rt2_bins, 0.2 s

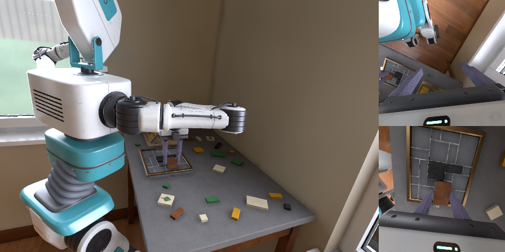R 343 -184 49, 0 0 -100, 81 -59 1, 51. L 260 239 272, 0 0 -100, 0 100 0, 128. Base. Camera -354 -678 548, 81 48 -35, 54 -84 9

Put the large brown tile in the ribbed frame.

0 128 129 128 128 128 128 172 128 128 128 128 128 128 0 128 128 128
